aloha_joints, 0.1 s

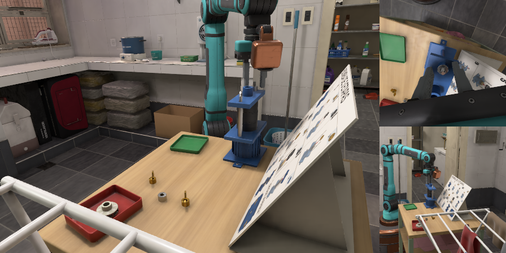R joints -17 -7 102 0 84 5, 568 154 1005, 0 0 -100, -20 98 0, 36. Camera 1333 107 1170, -91 -18 -36, -18 98 -5
[-0.295, -0.115, 1.778, -0.001, 1.475, 0.095, 0.33]

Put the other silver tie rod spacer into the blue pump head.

[-0.276, -0.098, 1.679, -0.001, 1.557, 0.075, 0.33]
